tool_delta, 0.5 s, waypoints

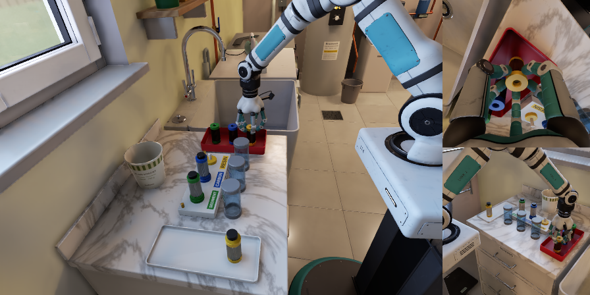R 80 565 905, 0 100 0, -50 0 -87, 37, tips 0 -27 145, 27 -8 146, 16 22 146, -15 21 146, -24 -8 146. Base. Camera 650, -5 59 81, 100 8 0

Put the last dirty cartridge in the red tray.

R501504471500500500530t500485501i512495500m508512500r491513500l485495500
